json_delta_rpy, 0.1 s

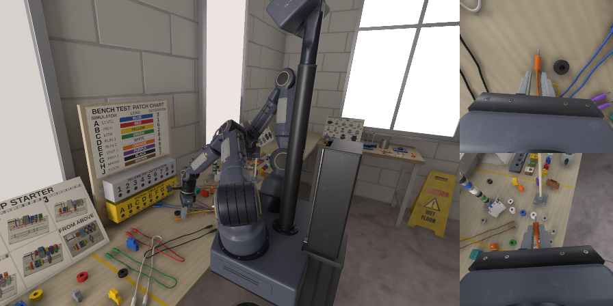R 316 -426 236, 23 -63 -74, -94 -34 -1, 11. L 481 -41 26, 11 13 -99, 75 -66 0, 20. Base. Camera -181 680 679, 47 -82 -32, -86 -51 4

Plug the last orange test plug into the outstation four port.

{"right": {"grip": 0.00}, "left": {"position": {"x": 1.1, "y": 1.5, "z": 11.3}, "rotation": {"roll": 1.2, "pitch": -1.6, "yaw": -0.5}}}
